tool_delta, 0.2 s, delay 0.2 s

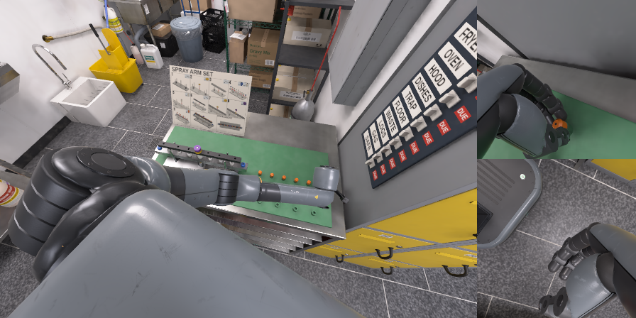R 272 918 -272, -40 62 -67, 31 78 54, 32, tips 17 23 124, 26 71 125, 6 71 124, -15 71 121. L 369 701 317, -1 100 1, -71 0 -71, 7, tips 17 -34 123, 25 -58 124, 6 -57 124, -13 -40 60. Base. Head 31 57. Camera 1619, 0 84 54, 100 0 0

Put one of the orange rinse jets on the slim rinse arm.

R500500500500500500499t500500500i500500499m500499500r500500500 L491506482500500498493t502486495i499509497m500505497r500499497 B500500500
